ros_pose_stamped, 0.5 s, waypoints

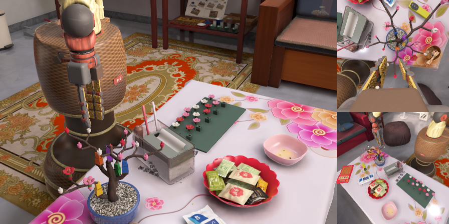R 459 -466 324, 0 0 -100, 17 -99 0, 39. Base. Camera 1082 -1112 855, -42 75 -51, 87 49 -1
pose: {position: {x: 0.4595, y: -0.4658, z: 0.3238}, orientation: {x: 0.996, y: 0.086, z: -0.001, w: 0.001}}
gripper: {position: 0.0388}
base: {forward: 0.0000, left: 0.0000, turn_left: 0.000}

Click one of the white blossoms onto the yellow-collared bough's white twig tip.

pose: {position: {x: 0.4672, y: -0.2701, z: 0.3364}, orientation: {x: 0.991, y: 0.137, z: 0.000, w: -0.005}}
base: {forward: -0.0001, left: 0.0001, turn_left: 0.000}
